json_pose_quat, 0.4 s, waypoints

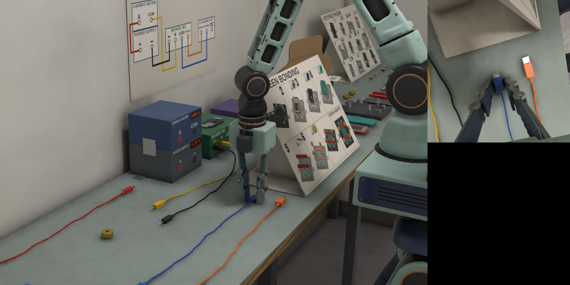R 372 69 22, 0 -7 -100, -100 1 0, 28. Base. Camera -245 1341 659, 47 -82 -34, -87 -50 0
{"arm": {"position": [0.372, 0.069, 0.022], "rotation": [0.025, 0.702, -0.711, 0.026], "gripper": 0.028}, "base": [0.000, 0.000, 0.000]}

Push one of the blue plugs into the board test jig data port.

{"arm": {"rotation": [0.026, 0.703, -0.710, 0.027], "gripper": 0.000}, "base": [0.000, -0.001, 0.000]}
